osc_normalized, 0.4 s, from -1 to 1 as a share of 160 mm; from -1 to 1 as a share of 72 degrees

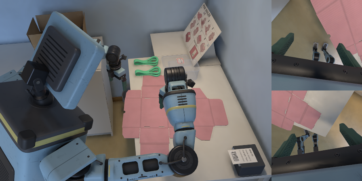R 513 -238 318, 0 0 -100, 0 -100 0, 110. L 563 221 162, 1 -1 -100, 2 -100 1, 110. Base. Camera -70 -730 1172, 45 57 -69, 75 -66 -5

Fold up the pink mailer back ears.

[0.000, 0.000, 0.000, 0.000, 0.000, 0.000, -1.00, 0.000, 0.000, 0.000, 0.000, 0.000, 0.000, -1.00, 0.195, 0.351, -0.090]
